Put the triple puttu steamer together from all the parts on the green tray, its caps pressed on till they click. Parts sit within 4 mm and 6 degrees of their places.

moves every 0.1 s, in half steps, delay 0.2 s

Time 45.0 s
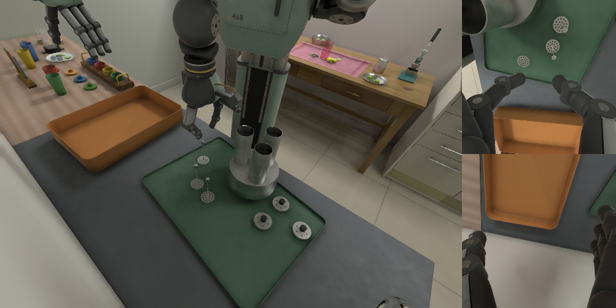C546 R406556399500600499592500462126t500425645i523574647m500574647r477574647e409467474 L490587354505600507436508424031t500525645i523399630m500476647r477397629e556483355

L498576499
L504568502
L502548501
L504526502
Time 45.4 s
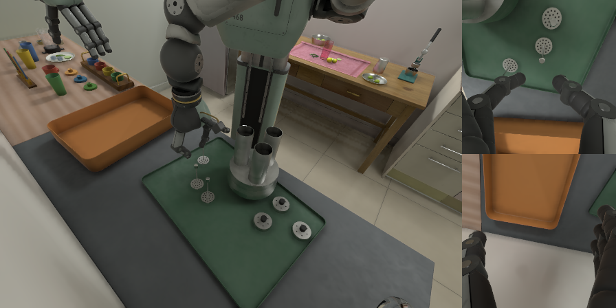C546 R406556399500600499592500462126t500425645i523574647m500574647r477574647e410467474 L485605353505600506434508425031t500525645i523399630m500476647r477398629e548496353

hold
hold
hold
L502510501502500501500t500499500m500502500
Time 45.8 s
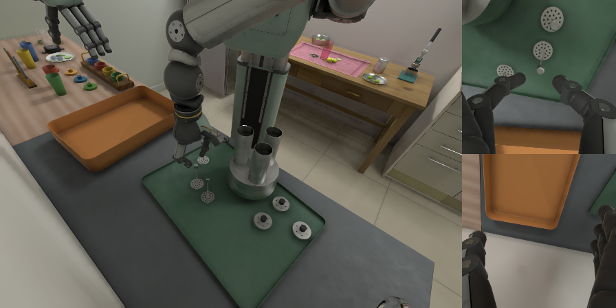C546 R406556399500600499592500462126t500425645i523574647m500574647r477574647e409467474 L485610353505600506434508425031t500525645i523399630m500476647r477398629e547498352

L502524501t500495500m500505500
L502528501m500505500
L502526501t500495500m500506500
L504518502t500495500m500506500
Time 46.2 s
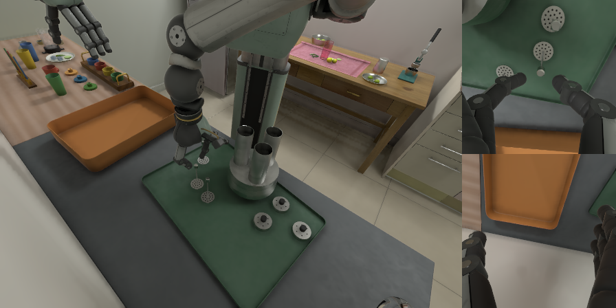C546 R406556399500600499592500462126t500425645i523574647m500574647r477574647e409467474 L485612353505600507434508425029t500524645i523399630m500478647r477398629e547500352

L504506502t500495500m500506500
Lt500495500m500506500
L502500501t500496500m500505500
Lt500495500e493494506
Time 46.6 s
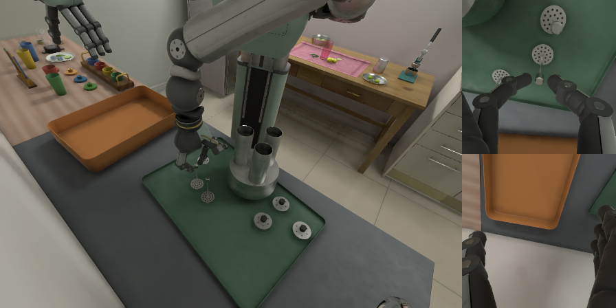C546 R406556399500600499592500462126t500425645i523574647m500574647r477574647e409467474 L485616353505600506434508425014t500518645i523399630m500486647r477398629e546503351

L504496502t500496500
L504484502t500498499i500499499m500506498
L502468501t500496498i500502501m500511495r500503502
L502442501t500494497i500506505m500515493r500507506
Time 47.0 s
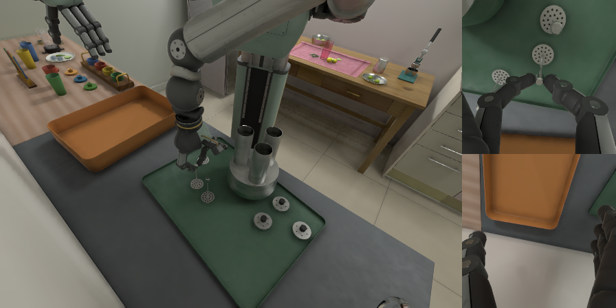C546 R406556399500600499592500462126t500425645i523574647m500574647r477574647e409467474 L485616353505600506434508425008t500514645i523399630m500488647r477398629e545501352

L502420501t500493497i500507506m500512494
L504406502t500492497i500506504m500512495r500506505
L504402502i500504503r500506505
L506400501500502500500i500504502r500506505
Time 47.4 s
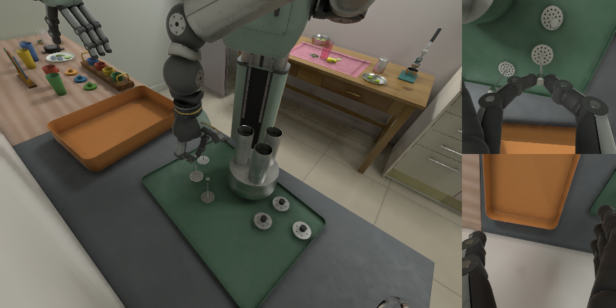C546 R406556399500600500592500462126t500425645i523574647m500574647r477574647e409467474 L485605353505600506434508425006t500514645i523405636m500491646r477402634e548494353

L514400498500506500500i500505503
L528406495500512500500
L547416493501520498500i500506503r500502501
L562426489501528498500t500492497r500503502e553446520
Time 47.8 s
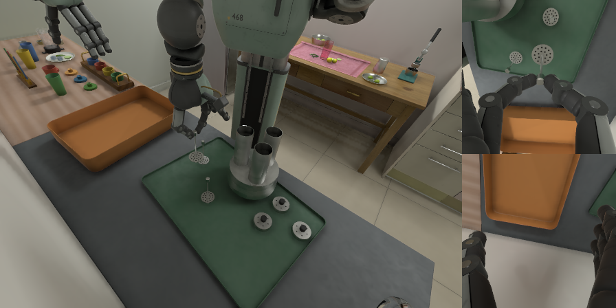C546 R406556399500600499592500462126t500425645i523574647m500574647r477574647e410467474 L486583352504600506432507427006t500514645i523412640m500491646r477410639e554481357

L572436487500532500500i500505502r500503502e562448519
L577446487500534500500i500505502r500503502e566456519
L578456487500534500500i500505502r500501501
L578462487501534498500
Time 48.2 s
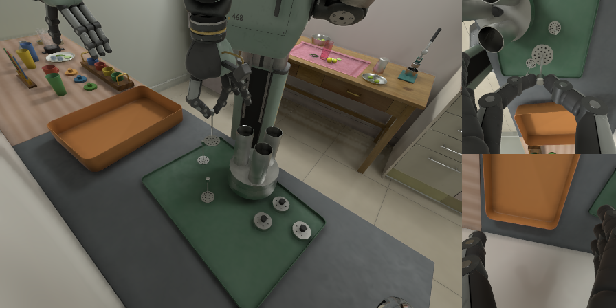C546 R406556399500600499592500462126t500425645i523574647m500574647r477574647e410467474 L501565349505600504417507444006t500514644i523418643m500491646r477413641e571467362

L577470487501534498500
L575478486500534500500r500498499
L569486488500532500500
L557502491500524500500
